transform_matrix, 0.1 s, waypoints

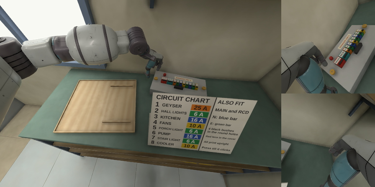R 470 -547 409, 0 0 -100, 87 -49 0, 119, tips 21 -14 152, 30 130 154, 6 130 155. L 721 -49 181, -1 0 -100, -74 67 0, 46, tips 22 -12 152, 21 -103 153, 9 -54 93. Base. Head 3 52. Camera 197 4 624, 62 3 -79, 5 -100 0
right matrix: 0.494 0.869 0.000 0.470 0.869 -0.494 0.001 -0.547 0.001 0.000 -1.000 0.409; gripper: 0.119; thumb: 0.021 -0.014 0.152; index: 0.030 0.130 0.154; middle: 0.006 0.130 0.155
left matrix: -0.671 -0.741 -0.005 0.721 -0.741 0.671 0.001 -0.049 0.003 0.004 -1.000 0.181; gripper: 0.046; thumb: 0.022 -0.012 0.152; index: 0.021 -0.103 0.153; middle: 0.009 -0.054 0.093
base: 0.000 0.000 0.000
head: 0.051 0.903

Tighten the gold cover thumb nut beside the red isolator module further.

done
